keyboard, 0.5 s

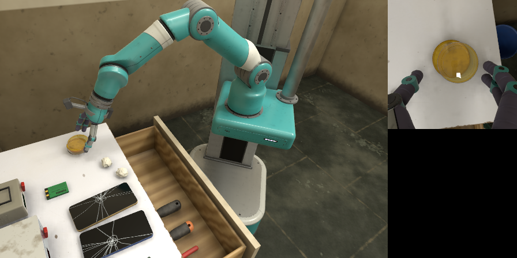R -277 574 587, -43 88 -21, -44 0 90, 78, tips 0 -46 122, 10 46 123, -10 46 123. Camera 1350, 6 66 75, 100 -8 0

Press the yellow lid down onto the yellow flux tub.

> a1 f2 s12
